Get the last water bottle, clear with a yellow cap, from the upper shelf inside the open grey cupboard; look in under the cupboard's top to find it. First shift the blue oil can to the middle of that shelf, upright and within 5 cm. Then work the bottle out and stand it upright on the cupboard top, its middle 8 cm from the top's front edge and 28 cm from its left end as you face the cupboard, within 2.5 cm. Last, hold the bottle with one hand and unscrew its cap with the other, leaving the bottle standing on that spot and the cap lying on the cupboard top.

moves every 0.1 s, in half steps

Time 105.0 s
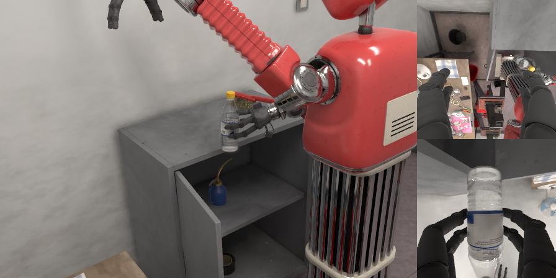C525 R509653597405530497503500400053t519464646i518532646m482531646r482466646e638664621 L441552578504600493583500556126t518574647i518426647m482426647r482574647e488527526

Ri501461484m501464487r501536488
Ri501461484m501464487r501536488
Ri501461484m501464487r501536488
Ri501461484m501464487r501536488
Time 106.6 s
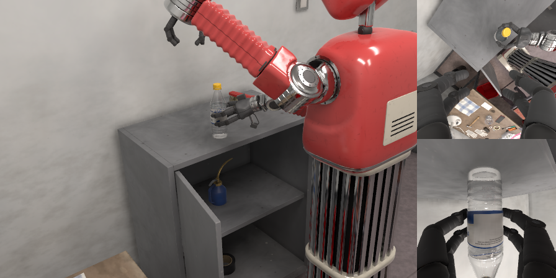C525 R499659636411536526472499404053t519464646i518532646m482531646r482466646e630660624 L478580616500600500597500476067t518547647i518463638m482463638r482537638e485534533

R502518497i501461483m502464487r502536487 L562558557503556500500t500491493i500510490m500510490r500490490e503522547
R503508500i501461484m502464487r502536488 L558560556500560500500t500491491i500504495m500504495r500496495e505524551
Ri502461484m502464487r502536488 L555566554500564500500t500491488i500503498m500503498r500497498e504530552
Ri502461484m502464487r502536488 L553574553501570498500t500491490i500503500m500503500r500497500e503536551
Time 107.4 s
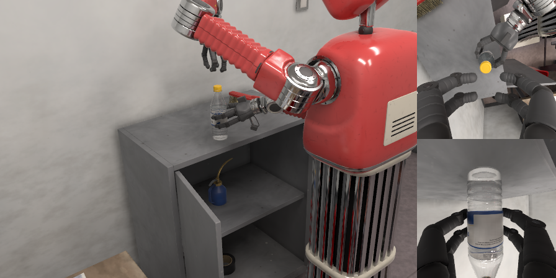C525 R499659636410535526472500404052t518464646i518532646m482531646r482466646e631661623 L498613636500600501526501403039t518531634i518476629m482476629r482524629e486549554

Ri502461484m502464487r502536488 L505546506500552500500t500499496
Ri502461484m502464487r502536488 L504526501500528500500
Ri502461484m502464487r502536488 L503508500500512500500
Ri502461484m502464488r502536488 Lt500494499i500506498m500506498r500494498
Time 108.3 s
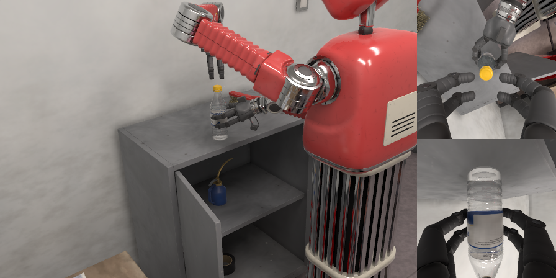C525 R499659636410535526472500404053t518464646i518532646m482531646r482466646e631661623 L499618636500600500506500400038t518527630i518473630m482473630r482527630e484553556

Ri502461484m502464487r502536488 L500494500
Ri502461484m502464487r502536488
Ri502461484m502464487r502536488
Ri502461484m502464487r502536488 L501498498
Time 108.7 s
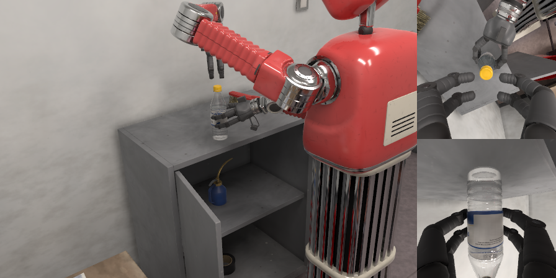C525 R499659636410535526472500404053t518464646i518532646m482531646r482466646e631661623 L499618637500600500506500400038t518527630i518473630m482473630r482527630e484553556

Ri502461484m502464487r502536488
Ri502461484m502464487r502536488 L500502500t500498500i500502500m500502500r500498500
Ri502461484m502464487r502536488 L502522501t500497499i500503499m500503499r500497499
Ri502461484m502464487r502536488 L504542501t500493498i500509497m500509497r500491497
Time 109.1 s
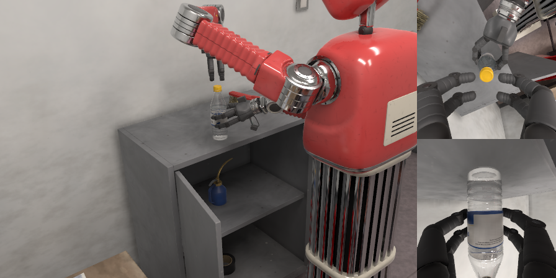C525 R499659636410535526472500404053t518464646i518532646m482531646r482466646e631661623 L499621637500600500506500400034t518525630i518475630m482475630r482525630e484554556

Ri502461484m502464487r502536488 L503548500t500497500i500502500m500502500r500498500
Ri502461484m502464487r502536488 L501540498t500497500i500506499m500506499r500494499
Ri502461484m502464487r502536488 L500530500t500491496i500515493m500515493r500485493
Ri502461484m502464487r502536488 L500520500t500500501i500501502m500501502r500499502
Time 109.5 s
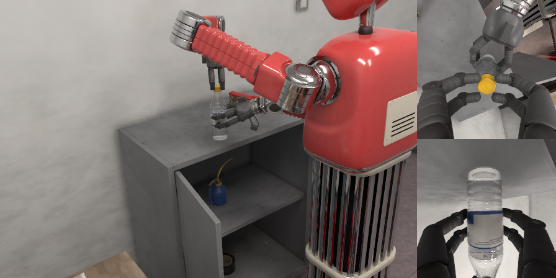C525 R499659636410535526472500404053t518464646i518532646m482531646r482466646e631661623 L499630637500600500506500400015t518517628i518486626m482487626r482513626e483558557

Ri502461484m502464487r502536488 Lt500499502i500501503m500501503r500499503
Ri502461484m502464487r502536488 L501500498t500499503i500494505m500499505r500505505
Ri502461484m502464487r502536488 Li500497501
Ri502461484m502464487r502536488 Li500501500m500501500r500499500
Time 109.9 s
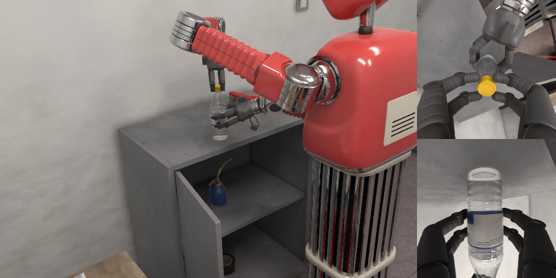C525 R499659636410535526472500404053t518464646i518532646m482531646r482466646e631661623 L499631637500600500506500400019t518516631i518481631m482486631r482517631e483559557

Ri502461484m502464487r502536488 Lt500490494i500518491m500515491r500483491
Ri502461484m502464487r502536488 Lt500498500i500502500m500501500r500498500
Ri502461484m502464487r502536488 Lt500501501i500499501m500500501r500501501
Ri502461484m502464487r502536488 Lt500494497i500509496m500510495r500491496
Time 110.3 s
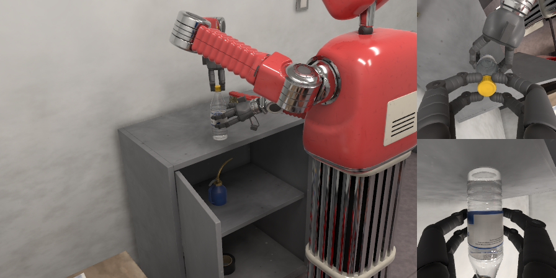C525 R499659636410535526472500404053t518464646i518532646m482531646r482466646e631661623 L499631637500600500506500400013t518514630i518486630m482488630r482513630e483559557

Ri502461484m502464487r502536488 Lt500487492i500519489m500519488r500482489
Ri502461484m502464487r502536488 L500498500500494500500t500489493i500516491m500516490r500484491
Ri502461484m502464487r502536488 L501498498500476500500t500492496i500512494m500512494r500488494e504490498
Ri502461484m502464487r502536488 L501498498500458500500t500496498i500508497m500507497r500492497
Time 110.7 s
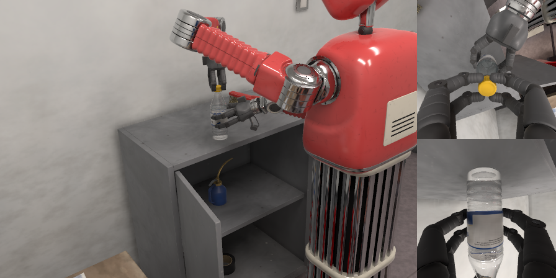C525 R499659636410536526472500404052t518463646i518531645m482529646r482466646e631661623 L500631637500600500517500401008t519512630i518488629m482490629r482512629e483558557

Ri502462484m502465487r502536487 L498498499500450500500i500506498m500506497r500493498
R502506501t500528492i502463485m502468488r502535487 L498498499500446500500t500497498i500505498m500505498r500494498
Ri502463486m502468488r502536487 L498498499501446498500t500497499i500504499r500495499
Ri502464486m502469488r502536487 L498498499501446498500t500498499i500503499m500503499r500497499
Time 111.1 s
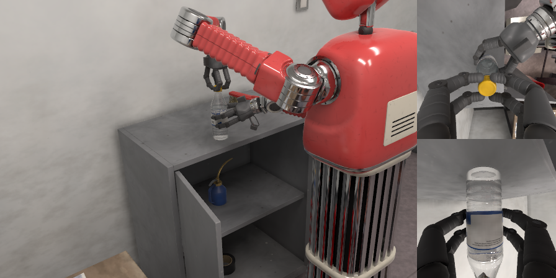C525 R499659636410536525473500404052t518463646i518531644m482528646r482466646e631660624 L500630637500600501552501414009t519512631i518488630m482490630r482512630e484556557

Ri502463486m502468488r502536487 L498498499500446500500t500498499i500502499e507486500
Ri502463486m502468488r502535487 L498500499500446500500i500502500m500502500r500498500
Ri502463486m502468488r502535487 L500500500500446500500t500499499
Ri502463486m502468488r502535487 L498500499500448500500i500501500m500501500r500498500
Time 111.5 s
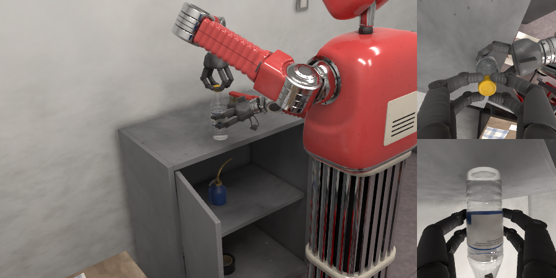C525 R499659636410536526472500404052t518463646i518531644m482528646r482466646e630661623 L500630637500600501581501442009t519513631i518488630m482490630r482512630e485554558

Ri502463486m502468488r502535488 L498500499500450500500
Ri502463487m502468488r502535488 L500500500500456500500
Ri501463487m502468488r502535488 L500500500501472498500t500499500r500499500e506492502
Ri501463487m502468488r502535488
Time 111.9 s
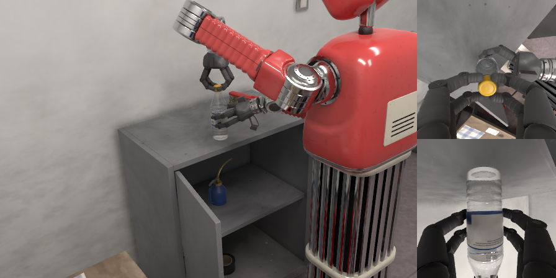C525 R499659636410536526472500404052t518463646i518531645m482528646r482466646e630661623 L499630637500600501594500465010t519513631i518488630m482490630r482512630e486552558

Ri501463486m502468487r502535487
Ri501463486m502468487r501535487
Ri501463486m501468487r501535487 L500500500500490500500
Ri501463486m501468487r501535487 L500500500500450500500
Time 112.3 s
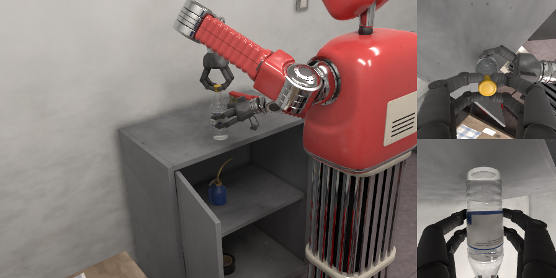C525 R499659636410536526472500404052t518463646i518532645m482528646r482467646e630661623 L500630637500600501596500473010t519513631i518488630m482490630r482512630e487552558

Ri501463487m501468488r501535488 L500500500500412500500
Ri501463487m501468488r501535488 L500500500500394500500e518478506
Ri501463487m501468488r501535488 L500500500500388500500
Ri501463486m501468487r501535487 L499500502500388500500
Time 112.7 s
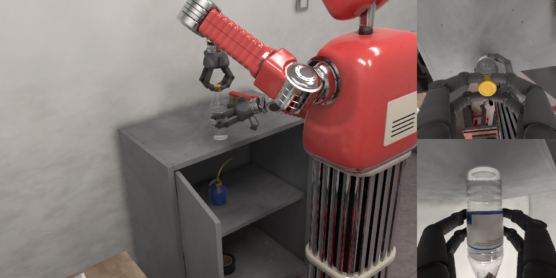C525 R499659636410536526472500404052t518463646i518532645m482528646r482467646e630661623 L500630637500600500587500550010t519513631i518488630m482490630r482512630e490547558

Ri501463486m501467487r501535487 L500500500500390500500m500501500e523476506
Ri501463487m501467488r501535488 L500500500501390498500
Ri501463487m501467488r501535488 L500500500500390500500e527476507
Ri501463487m501467488r501535488 L497500500500390500500
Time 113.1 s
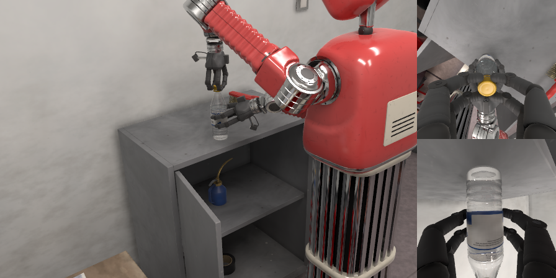C525 R499659636410536526472500404052t518463646i518532645m482528647r482466646e630661623 L500630637500600500521500598010t519513631i518487630m482490631r482512630e495542560

Ri501463487m501467487r501535488 L499500502500390500500e532476511
Ri501463487m501467487r501535488 L498500499500390500500
Ri501463487m501467487r501535488 L498500499500390500500
Ri501463487m501467487r501535488 L498500499500388500500e515492506
